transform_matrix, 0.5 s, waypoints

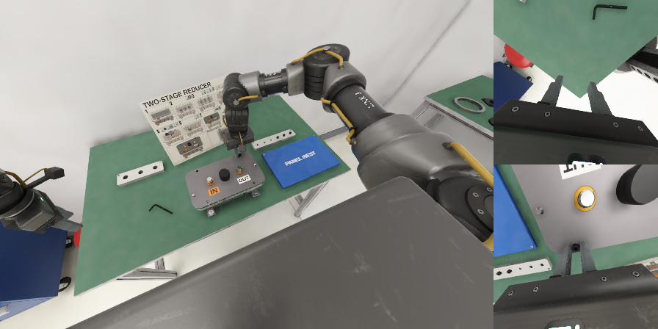R 537 -168 107, 0 0 -100, -4 100 0, 18. L 430 380 192, 0 -1 -100, -85 -53 0, 48. Base. Camera 116 -27 664, 53 -22 -82, -38 -92 0
right matrix: -0.999 -0.040 0.002 0.537 -0.040 0.999 -0.001 -0.168 -0.002 -0.001 -1.000 0.107; gripper: 0.018
left matrix: 0.529 -0.848 -0.001 0.430 -0.848 -0.529 -0.006 0.380 0.004 0.004 -1.000 0.192; gripper: 0.048
base: 0.000 0.000 0.000

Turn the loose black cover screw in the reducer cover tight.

right matrix: -0.540 -0.841 0.000 0.536 -0.841 0.540 0.007 -0.168 -0.006 0.004 -1.000 0.107
left matrix: 0.536 -0.844 0.001 0.430 -0.844 -0.536 0.005 0.380 -0.004 -0.004 -1.000 0.192
